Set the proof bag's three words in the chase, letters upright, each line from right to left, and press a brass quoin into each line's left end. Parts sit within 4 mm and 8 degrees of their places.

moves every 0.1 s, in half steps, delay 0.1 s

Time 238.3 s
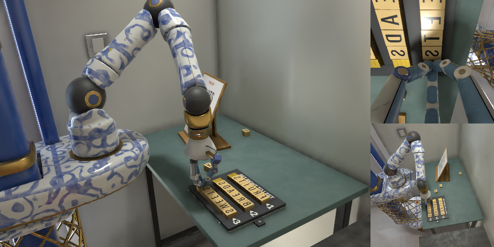C521 R507617436500600501400500505000t500493647i507504647m494504647e484498489

R500520500t500530478i465480467m536479465
R500524498
R500524498m535479466
R500526498i467480468
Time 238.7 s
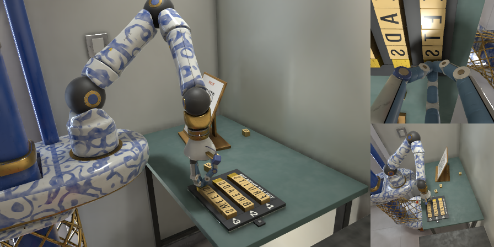C521 R507618436500600501400500505000t500495646i505504646m495504646e484498488

R500524498
R500514498
R500506498
R500504496
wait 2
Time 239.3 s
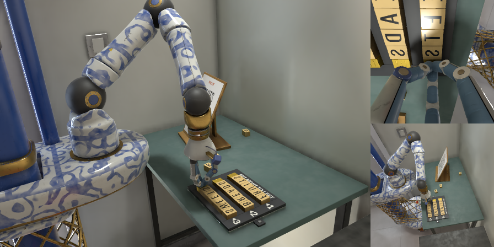C521 R507618436500600501400500505000t500495646i505504646m495504646e484498488

R500504498
Rt500528479m534479467
R500496500t500517487i478487480m523486479
R500490502498500500500t500494497i501500495m500499495
R498492502t500482500i518510500m482510500
R498496502t500478501i519512502m480511501
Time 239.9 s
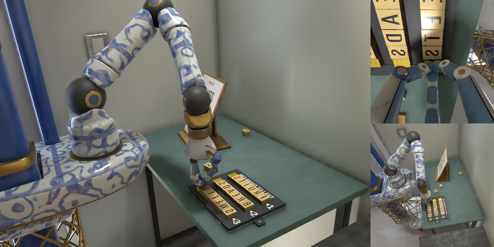C521 R507617436500600500400500505000t500492644i507503644m494503645e483497489

R498500502t500482502i517510503
R498500504m491505501
R498500504
R498500504
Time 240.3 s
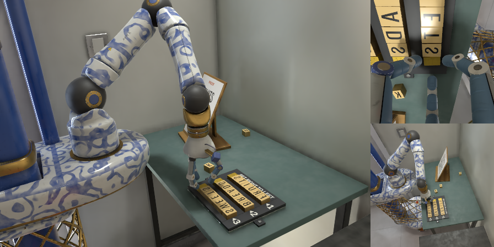C521 R506617437500600500400500505040t500472646i524514647m476514646e482497489

hold
R498500504
hold
R498500504
